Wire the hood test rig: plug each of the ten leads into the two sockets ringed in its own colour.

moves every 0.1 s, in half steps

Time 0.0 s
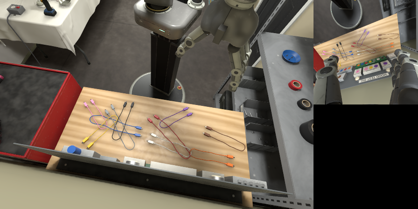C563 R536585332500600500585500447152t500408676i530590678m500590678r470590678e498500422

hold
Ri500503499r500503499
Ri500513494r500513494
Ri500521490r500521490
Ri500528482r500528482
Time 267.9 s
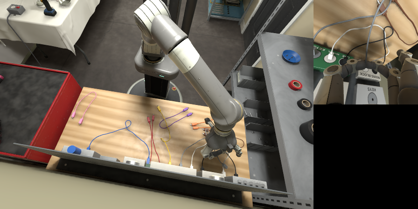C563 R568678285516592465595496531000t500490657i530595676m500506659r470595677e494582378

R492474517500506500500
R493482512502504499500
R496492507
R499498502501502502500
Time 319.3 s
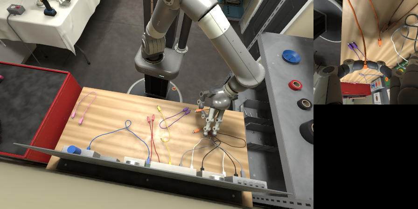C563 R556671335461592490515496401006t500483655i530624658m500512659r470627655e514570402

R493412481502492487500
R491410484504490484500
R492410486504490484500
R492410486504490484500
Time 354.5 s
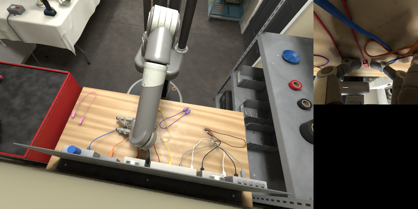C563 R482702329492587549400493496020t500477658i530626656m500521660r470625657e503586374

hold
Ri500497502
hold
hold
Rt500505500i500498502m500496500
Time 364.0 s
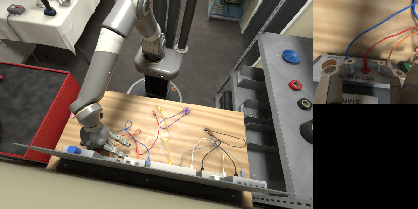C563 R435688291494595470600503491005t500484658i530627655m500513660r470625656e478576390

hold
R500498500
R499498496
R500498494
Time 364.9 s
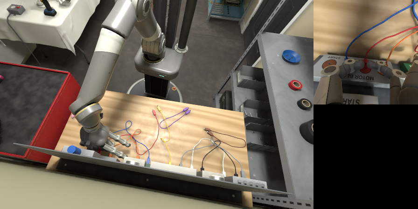C563 R435688291494595470600503491005t500484659i530627655m500513660r470625656e478576389

R502500491504504501500
R501500487504504501500
R500502485
hold
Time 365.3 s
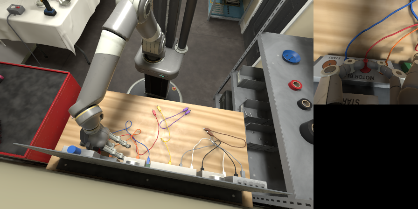C563 R435688290494596473599503488005t500484658i530627655m500513660r470625656e479577387

R499502490
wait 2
R499502488
R497502484
R498504480
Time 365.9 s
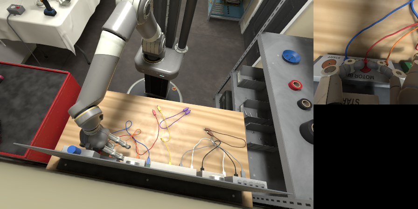C563 R435688289494596473599503488005t500484658i530627655m500513660r470625656e479577387

R498504478
hold
Rr500504496
R498506492r500504496
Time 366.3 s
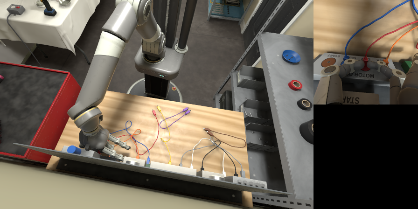C563 R435687288494596473599503488005t500484658i530627655m500513660r470627655e478578386

R499504498
R501504504r500501498
R500504508r500498502
R501504510r500497503
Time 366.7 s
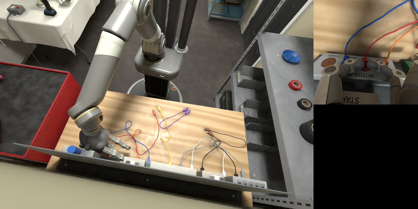C563 R435687288493596473599504488005t500484659i530627655m500513660r470629652e479577387

hold
hold
R501502502
R499502496
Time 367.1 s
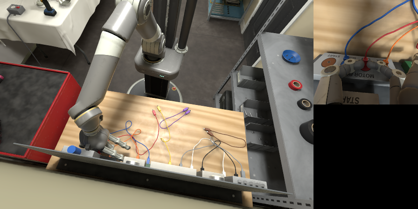C563 R435687288493596473599504488005t500484659i530627655m500513660r470627655e479577387

R500502492
R499504488
hold
hold
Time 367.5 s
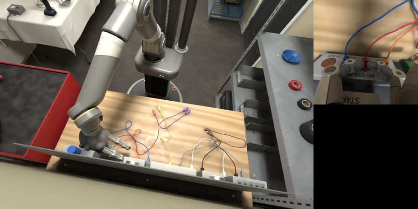C563 R435687288494596473599503488005t500484659i530627655m500513660r470627655e478578386

R498502494
R499500498
hold
hold
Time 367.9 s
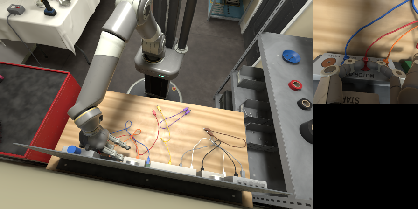C563 R435687288493596473599503488005t500484659i530627655m500513660r470627655e479577387

Rt500512493m500482489
Rt500500501m500499500
Rt500498500m500501500
R499502498t500497500m500503500
Rt500495500m500505500
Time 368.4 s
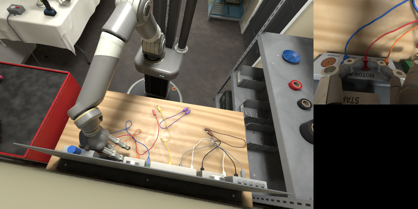C563 R435688288494596473599503488008t500482659i530627655m500514660r470627655e478577386

Rt500493499m500508500
Ri500499501m500506500r500498502
Rt500497499i500498502
hold
Rr500498502
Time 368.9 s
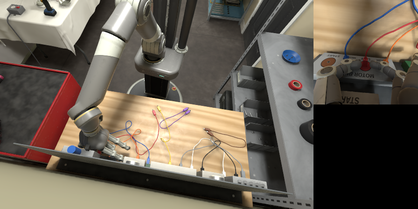C563 R435687288494596473599503488020t500477658i530625657m500521660r470627655e478577386

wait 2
Rr500497503
hold
Rr500496503
R501492510
R504480530500504500500
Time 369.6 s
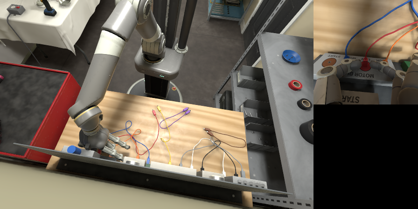C563 R435686290494596473599503488020t500477658i530625657m500521660r470623658e479577387

R516464554500512500500r500500499
R528454575500522500500r500502499
R537454583500536500500
R544462581499550498500
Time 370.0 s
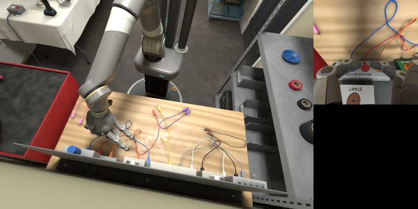C563 R442677306488596473594503467020t500477658i530625657m500521660r470625657e486568402

R547474570499558498500
R546484558502560499500
R545490549502560499500
R546494543500562500500
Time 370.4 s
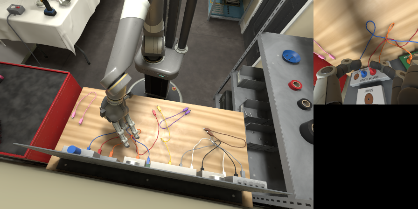C563 R452674318478596480570501428020t500477658i530625657m500521660r470624657e492564416

R545498539500562500500
R545500535500562500500
R545500533500562500500
R545500533500560500500
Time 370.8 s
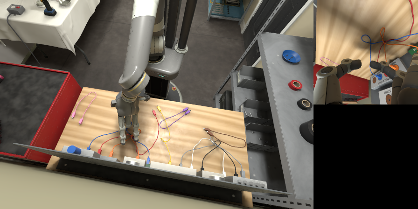C563 R462673327471595492529500404020t500477658i530625657m500521660r470624657e495563420

R546502530501560502500
R548504528501562502500
R549504525499562502500
R549502525499562504500
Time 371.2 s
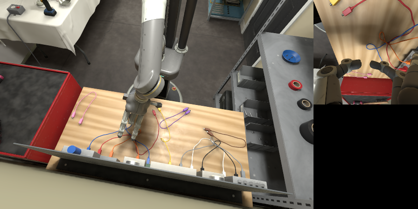C563 R472674333468595505482499402020t500477658i530625657m500521660r470624657e497563418

R550502523502562506500
R551504519502560506500
R552506514502560506500
R554508514504560505500e526514461
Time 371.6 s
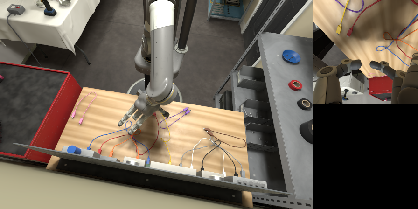C563 R484675338470593521439498421020t500477658i530625657m500521660r470624657e500565412

R553512512506560505500e530516458
R555520509506560505500
R553536510506558505500
R548562509506554505500
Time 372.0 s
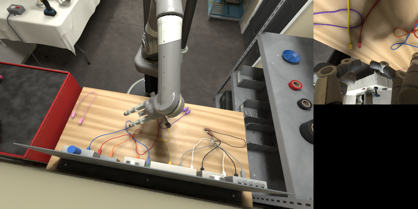C563 R496681340479591536410497456020t500477658i530625657m500521660r470624657e506569402

R539574505505542503500
R520568505502524499500
R507548502499510498500
R501520502
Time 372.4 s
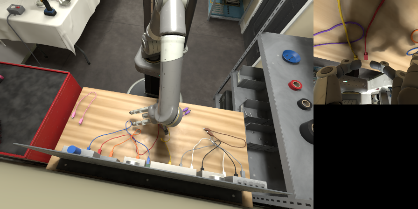C563 R500694341485590542404497471020t500477658i530625657m500521660r470624657e510574393

R500504500
hold
hold
hold
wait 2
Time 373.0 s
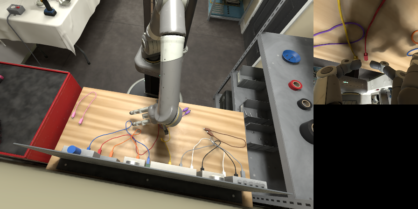C563 R500694341485590541404497471020t500477658i530625657m500521660r470624657e510574393

R499508502502500501500
R497516503505500503500
R497524503507500504500
R495528506507500504500
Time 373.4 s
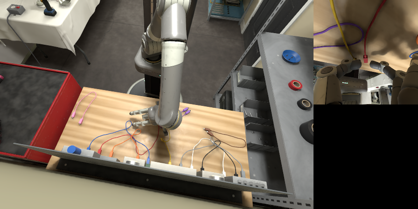C563 R500698342483588545404496471020t500477658i530625657m500521660r470624657e511576389

R497524505505500503500
R497518505502500501500
R499512502
R501510502
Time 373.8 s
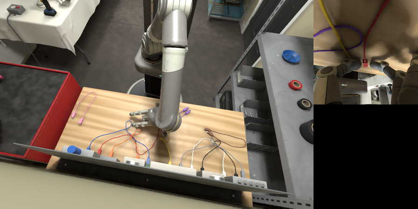C563 R499702343482587546404496471020t500477658i530625656m500521660r470624657e513578386

hold
Ri500499500
Ri500499500
Ri500498501
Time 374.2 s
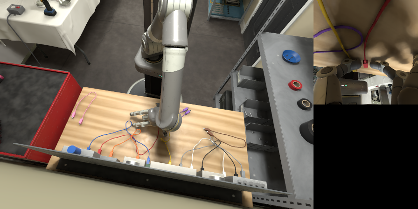C563 R499702343481587546404495471020t500477658i530626655m500521660r470624657e513578386

R500502500i500498502
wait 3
Ri500497503
hold
Rt500501500i500496504
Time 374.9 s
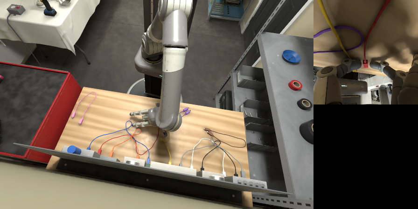C563 R499702343481587546404495471020t500477658i530626656m500521660r470624657e513578386

hold
Rt500504500i500497502m500496500
Rt500505500i500499501m500495500
Rm500495500
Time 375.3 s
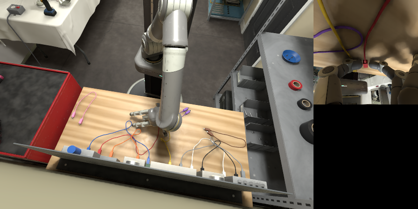C563 R499702343481587546404495471013t500480658i530626656m500517660r470624657e513578386

Rt500504500m500495500
Rt500503500m500495500
Rt500502498i500498502m500493497
Rt500511493i500495505m500480488r500497503
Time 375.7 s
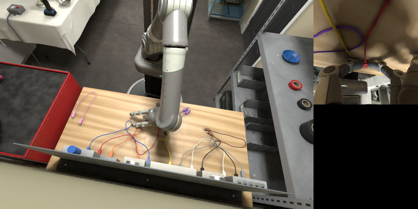C563 R499702343481587546404495471009t500482658i530626656m500514660r470624657e513578386

Rt500520487i500492507m500469477r500493506
Rt500522486i500491508m500467475r500491508
Rr500492507
Rm500467475r500492506
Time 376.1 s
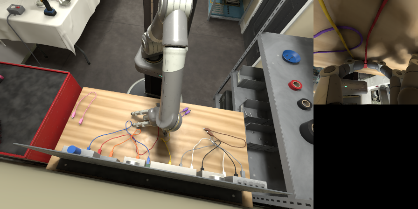C563 R499702343481587545405494471006t500484657i530624658m500513660r470615665e513578386

Rt500521486i500490508r500493505
Ri500490508r500494504
Ri500502498r500509493
Ri500503497r500513489
Ri500501500r500513489
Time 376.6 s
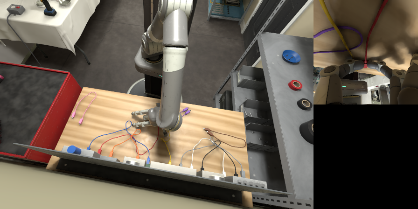C563 R499702343481587545405494471006t500484657i530625657m500513660r470617664e513578386

Ri500495504r500509492
Ri500493507
Ri500489509
Ri500492507
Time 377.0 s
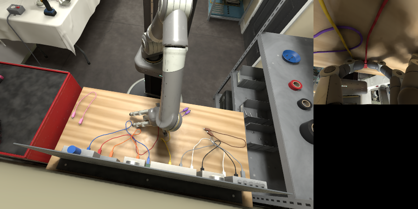C563 R499702343481587545405494471006t500484657i530624658m500513660r470626656e513578386

hold
hold
hold
R499480502503492495500
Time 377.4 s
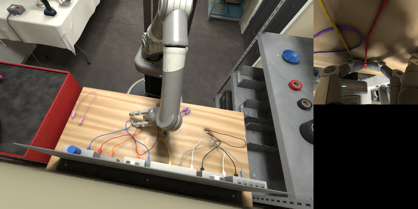C563 R499701343480587545405494470006t500484657i530622659m500513660r470626656e513578387

R496456501501484496500
R493430496498470494500i500506495
R489416491498458494500
R489418484499448496500i500507494
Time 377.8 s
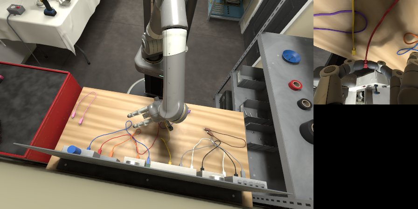C563 R497686341473589538416497446006t500484657i530622659m500513660r470626656e510572396

R490428480501442496500
R491438476501440496500
R492448473501442496500
R494456473501442496500
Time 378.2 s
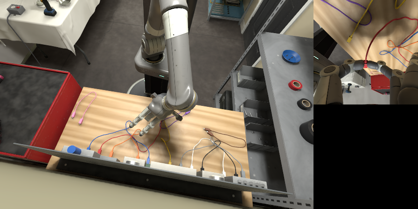C563 R495673335462590522448500414006t500484657i530624657m500513660r470626656e507567406

R496462470501442498500
R497468470501442498500
R502474470503442495500
R506480469502442493500
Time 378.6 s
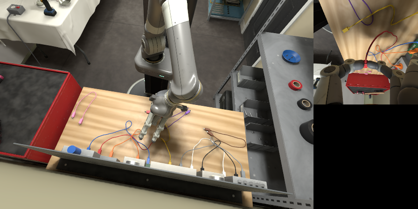C563 R495666328459591506491502400006t500484657i530624657m500513660r470626656e504565413

R507486467502442493500
R511492466503440495500
R513496467505440494500
R515500466505442494500
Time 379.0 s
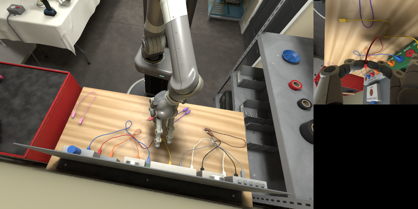C563 R498665320464593491537505407006t500484657i530624657m500513660r470626656e502564416

R517504464504442493500
R517508466503442495500
R517512466501442498500
R518516468498442501500
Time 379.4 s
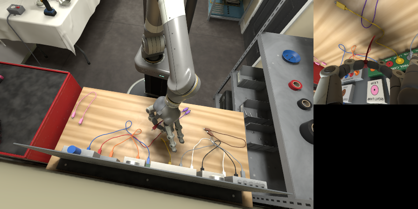C563 R502667312473594479574506433006t500484657i530625657m500513660r470626656e502564416

R520520469496442499500
R521526471490442501500
R516536470484444501500
R515546458483450499500
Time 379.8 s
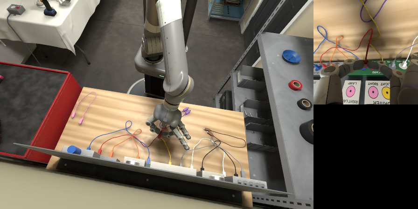C563 R506674305485592463595503470006t500484657i530625657m500513660r470626656e500564416

R509554443485458498500
R500558429489470497500
R493554427491482496500
R492544438495492497500
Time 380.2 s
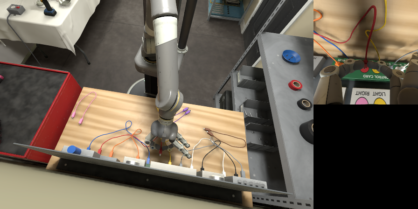C563 R507685289495589454599501490006t500484657i530625657m500513660r470626656e501568404

R493532454498498499500
R497516474
R498504492
hold
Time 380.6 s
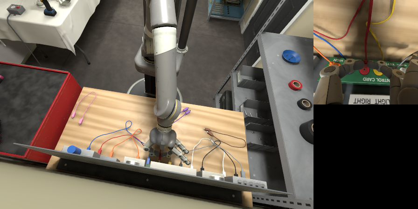C563 R506688285495588454599500490006t500484657i530625657m500513660r470626656e501570397

hold
hold
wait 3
R500500492502500499500
R499500484
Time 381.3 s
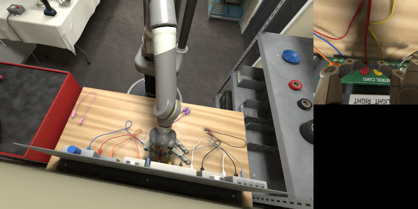C563 R506688284495589454599500490006t500484657i530625657m500513660r470626656e501571396

R497500482502500499500
R496498485e505506488
R496498487
R499500488
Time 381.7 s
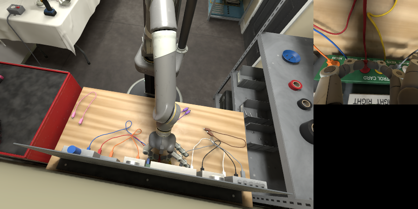C563 R505688280496589455599500490006t500484657i530625657m500513660r470626656e501572394

R497502490
R499500490
R498502486
R497502482
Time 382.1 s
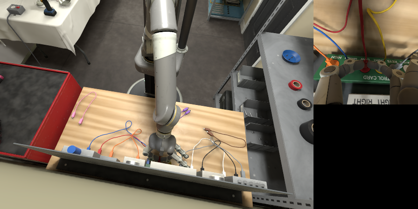C563 R505688279495589455599500489006t500484657i530625657m500514660r470626656e501573392

R496504480500498500500
R498506480
R497508476
R497508474
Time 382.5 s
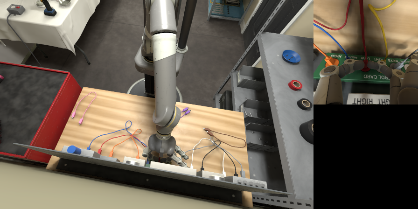C563 R505688278495589455599500490006t500484657i530625657m500514660r470626656e501573391

R497508474
R497508474
hold
hold
R499506482
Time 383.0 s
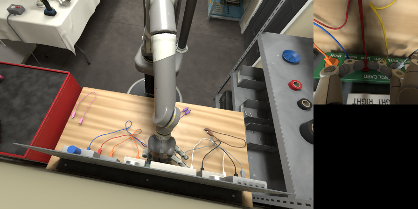C563 R505688277495589455600500490006t500484657i530625657m500514660r470626655e501574391

R499506490
R499504498
R501504504
hold
